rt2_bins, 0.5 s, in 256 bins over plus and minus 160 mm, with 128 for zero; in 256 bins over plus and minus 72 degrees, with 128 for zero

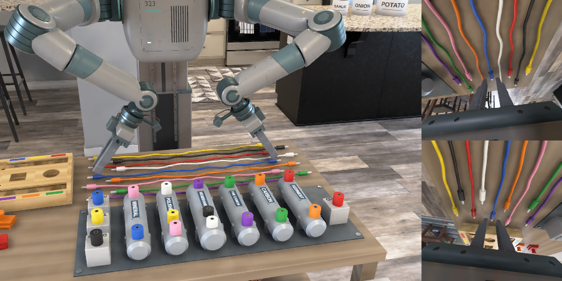R 480 -259 44, 0 -57 -82, 100 1 0, 25. L 480 287 44, 0 57 -82, -100 1 0, 26. Base. Camera 1650 -176 692, -88 19 -44, 21 98 2

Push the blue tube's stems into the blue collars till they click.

0 128 128 121 128 128 128 217 128 128 121 128 128 129 216 128 128 128
